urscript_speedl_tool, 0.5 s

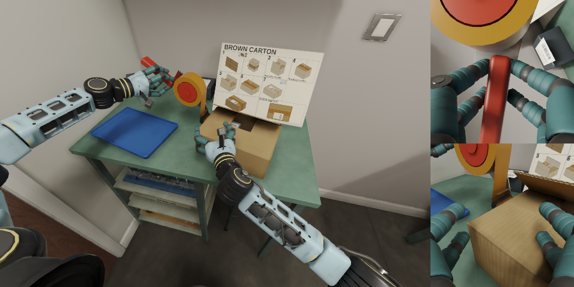R -9 384 427, -25 12 96, 97 -2 25, 77, tips 19 -47 131, 19 47 131, -19 48 131, -19 -48 131. L -174 294 607, 71 14 69, -38 90 20, 15, tips 18 14 130, 19 -17 131, -19 -20 132, -19 11 128. Base. Head 18 46. Camera 513, 0 72 70, 100 0 0

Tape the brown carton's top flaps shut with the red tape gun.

speedl(in_tool([0.000, 0.001, 0.000, 0.00, 0.00, 0.00]), a=5) # right
rq_move(78) # right
set_thumb([0.000, 0.000, 0.000]) # right
set_index([0.000, 0.000, 0.000]) # right
set_middle([0.000, -0.002, 0.001]) # right
set_ring([0.000, 0.000, 0.000]) # right
speedl(in_tool([0.021, 0.053, 0.010, 0.02, -0.01, -0.06]), a=5) # left
rq_move(255) # left
set_thumb([0.000, 0.000, 0.000]) # left
set_index([0.000, 0.003, -0.004]) # left
set_middle([0.000, 0.002, -0.005]) # left
set_ring([0.000, 0.003, 0.008]) # left
set_base([0.000, 0.000, 0.000])
set_head([0.00, 0.00])
